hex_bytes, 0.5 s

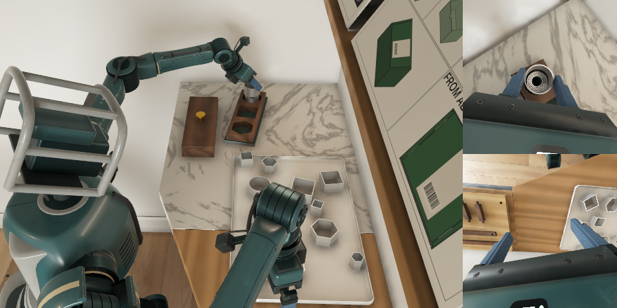R 75 739 501, 0 100 0, -27 0 96, 110. L 72 895 1414, 49 79 37, 62 -1 -78, 54. Base. Camera 986, 0 65 76, 100 0 0

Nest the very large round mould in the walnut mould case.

8008008008008008000007E9805814800800800984800800800
